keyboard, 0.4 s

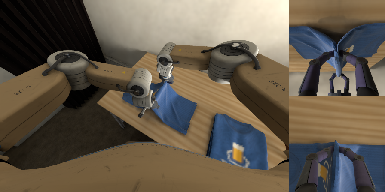R 157 520 453, 24 88 40, 86 0 -52, 3, tips 0 -12 144, 0 7 144. L 48 520 271, 22 91 36, -85 0 52, 3, tips 0 11 144, 0 -8 144. Base. Head 0 57. Camera 646, 0 84 54, 100 0 0

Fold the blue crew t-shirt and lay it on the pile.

R> a1 r36 w1 x3 L> a1 r37 x3
